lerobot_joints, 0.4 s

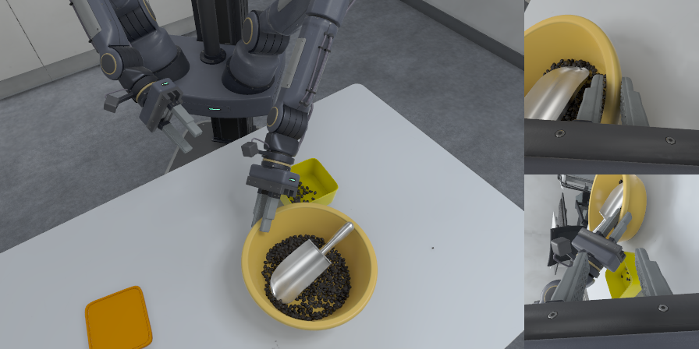R joints -29 32 0 108 117 19 104, 505 128 199, 49 78 -39, 8 -49 -87, 48. L joints 29 30 18 106 3 -10 104, 613 301 86, 81 -9 -58, -44 -75 -50, 17. Torso joints 381. Camera 1002 393 778, -59 -13 -79, -20 98 -1
{"right_j1.pos": -28.5, "right_j2.pos": 32.3, "right_j3.pos": -0.1, "right_j4.pos": 108.1, "right_j5.pos": 117.3, "right_j6.pos": 19.4, "right_j7.pos": 103.9, "right_grip.pos": 44, "left_j1.pos": 29.1, "left_j2.pos": 30.3, "left_j3.pos": 17.9, "left_j4.pos": 106.4, "left_j5.pos": 3.1, "left_j6.pos": -10.3, "left_j7.pos": 104.4, "left_grip.pos": 15, "t1.pos": 381.3}

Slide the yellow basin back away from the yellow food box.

{"right_j1.pos": -28.5, "right_j2.pos": 32.3, "right_j3.pos": -0.1, "right_j4.pos": 108.1, "right_j5.pos": 117.3, "right_j6.pos": 19.4, "right_j7.pos": 103.9, "right_grip.pos": 44, "left_j1.pos": 29.4, "left_j2.pos": 30.4, "left_j3.pos": 18.2, "left_j4.pos": 106.5, "left_j5.pos": 2.9, "left_j6.pos": -10.7, "left_j7.pos": 104.3, "left_grip.pos": 12, "t1.pos": 381.3}
